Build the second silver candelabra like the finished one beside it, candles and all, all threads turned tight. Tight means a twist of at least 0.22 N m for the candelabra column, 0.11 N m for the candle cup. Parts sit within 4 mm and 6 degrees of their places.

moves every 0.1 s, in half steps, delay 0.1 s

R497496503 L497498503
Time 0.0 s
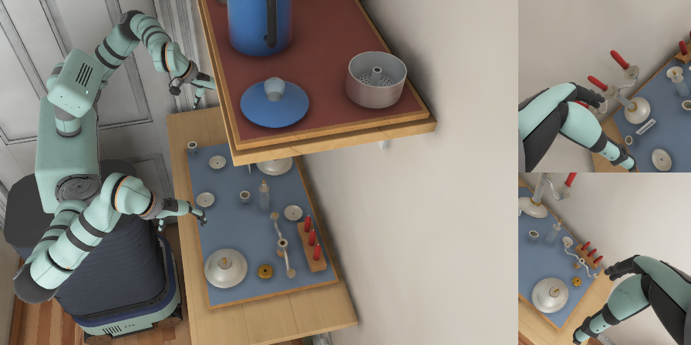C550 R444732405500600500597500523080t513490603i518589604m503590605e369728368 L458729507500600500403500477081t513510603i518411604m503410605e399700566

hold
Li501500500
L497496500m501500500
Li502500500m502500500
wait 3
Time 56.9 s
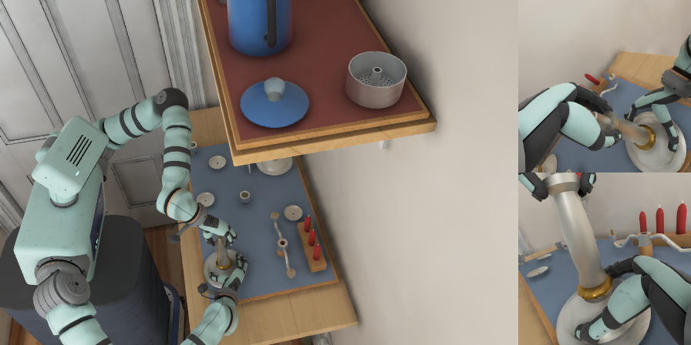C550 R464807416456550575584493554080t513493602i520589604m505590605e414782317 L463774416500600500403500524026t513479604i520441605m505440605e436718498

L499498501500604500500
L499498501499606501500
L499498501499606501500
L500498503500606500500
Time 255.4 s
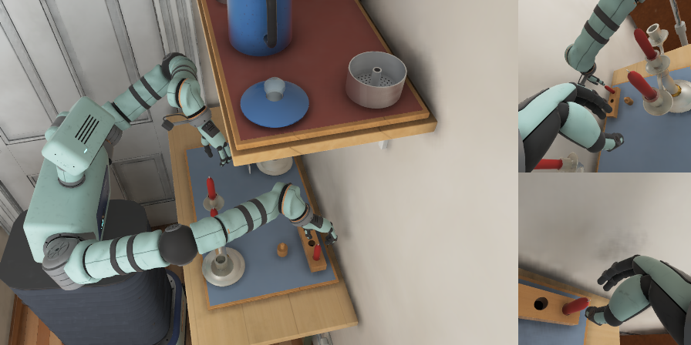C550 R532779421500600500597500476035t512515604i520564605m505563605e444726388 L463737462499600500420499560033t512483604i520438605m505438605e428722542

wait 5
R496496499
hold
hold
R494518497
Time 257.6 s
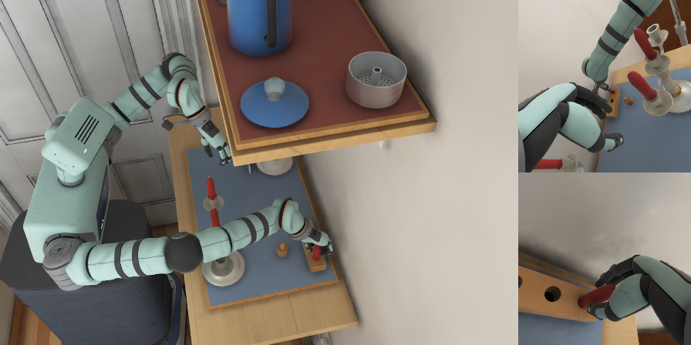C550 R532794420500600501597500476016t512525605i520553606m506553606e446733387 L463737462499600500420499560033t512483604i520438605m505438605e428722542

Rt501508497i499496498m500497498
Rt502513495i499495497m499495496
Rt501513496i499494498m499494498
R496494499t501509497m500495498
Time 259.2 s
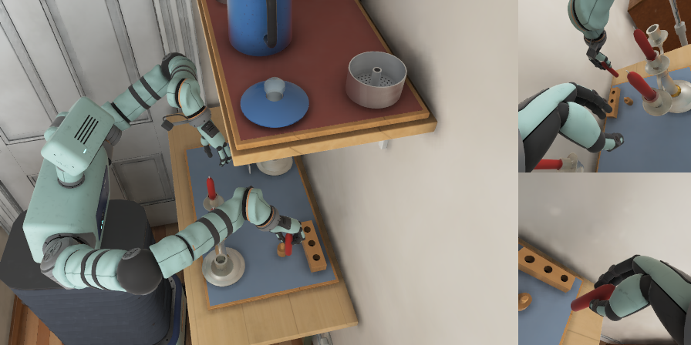C550 R506759409501600500600499496013t512526604i520552605m506552605e426708359 L463737462499600500420499560033t512483604i520438605m505438605e428722542

R421428470500486503500
R421432470500486503500
R421432470500484503500
R420432468499484501500
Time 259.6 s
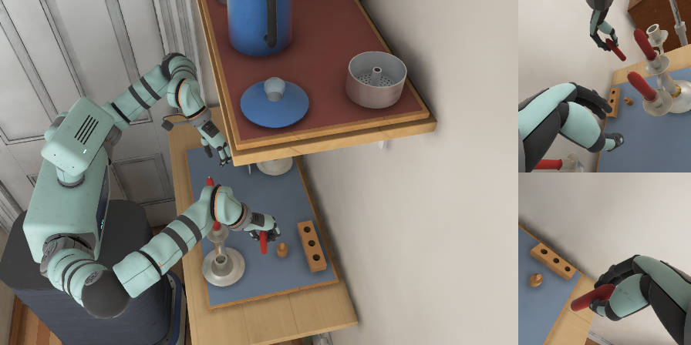C550 R489744402501600501600499508013t512526604i520552605m506552605e413705346 L463737461499600500420499560033t512483604i520438605m505438605e428722542

R419436470499486501500
R419440470500486503500
R423452471500486503500e458518460
R431470474499488501500e469528463
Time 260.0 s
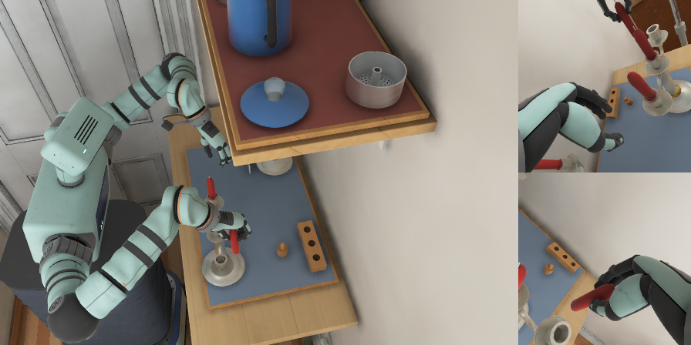C550 R472732395501600501598499518013t512526604i520552605m506552605e401707336 L463737461500600500420499560033t512483604i520438605m505438605e428722542

R454498484499492501500e482526472
R479520493
R492516500
hold
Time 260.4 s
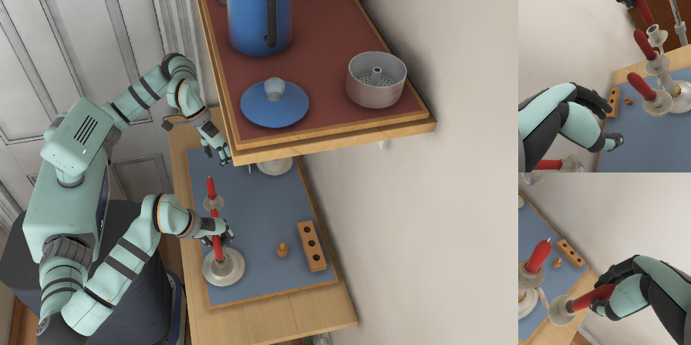C550 R466735393500600500598500522013t512526604i520552605m506552605e398711332 L463737461499600500420499560033t512483604i520438605m505438605e429722542

hold
hold
R497496500
hold
R500502500503498500500
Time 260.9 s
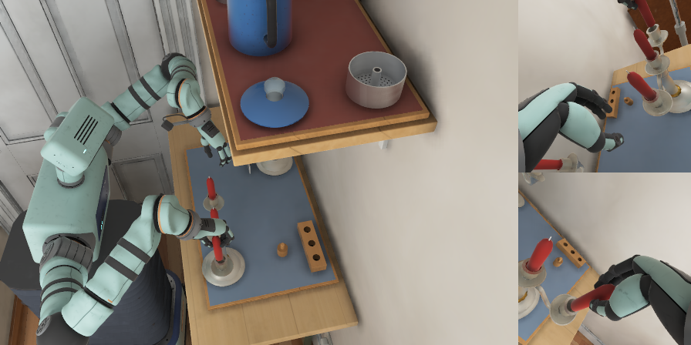C550 R466734393500600500598500522013t512526604i520552605m506552605e398711332 L463737461500600500420499560033t512483604i520438605m505438605e429722542

R501506501
R500508500503500500500
R499508501
R499510501
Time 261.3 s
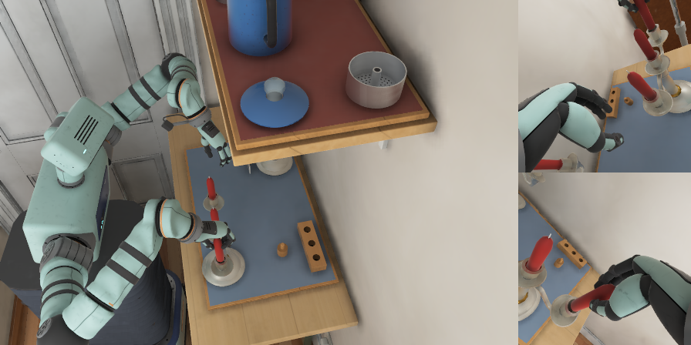C550 R466737393500600502597500522013t512526604i520552605m506552605e398712331 L463737461499600500420499560033t512483604i520438605m505438605e429722542

R497512500
R496516502
R496520502
R499518501
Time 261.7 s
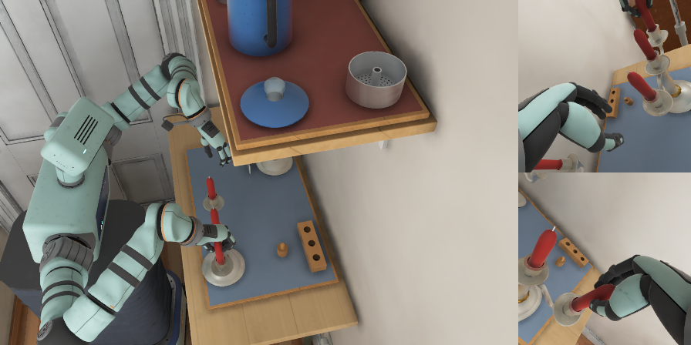C550 R466741393500600502597500522013t512526604i520552605m506552605e398714330 L463737461500600500420499560033t512483604i520438605m505438605e429722542

R499512501
hold
R496498502
hold
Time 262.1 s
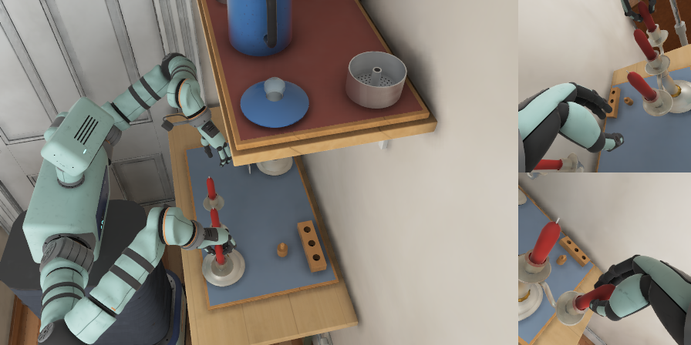C550 R466743393500600503597500522013t512526604i520552605m506552605e398715329 L463737461500600500420499560033t512483604i520438605m505438605e429722542

hold
R499498501
hold
R499498501
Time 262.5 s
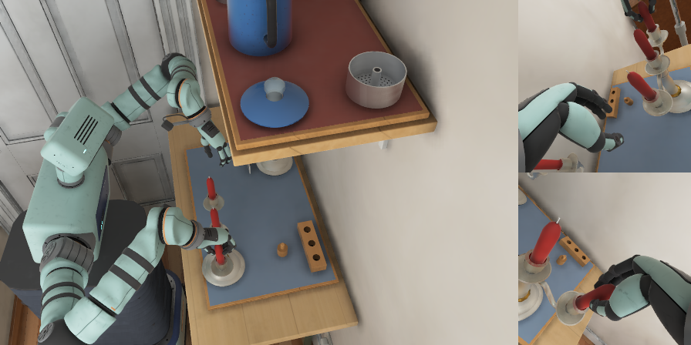C550 R466743393500600502597500522013t512526604i520552605m506552605e398714329 L463737461500600500420499560033t512483604i520438605m505438605e429722542

R500498503
hold
hold
hold
R499498501500498500500t501506498i499497499m500498499
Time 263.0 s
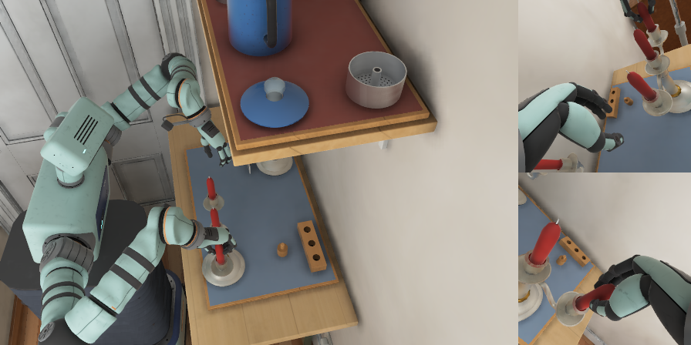C550 R467743393500600502597500522013t512526604i520552605m506552605e398714330 L463737461500600500420499560033t512483604i520438605m505438605e429722542

R499498501500496500500t499500500i500499500m500499500
Rt500499500i500501500m500501500
Rt500499500i500502500m500502500
Rt500498500i500503500m500503500
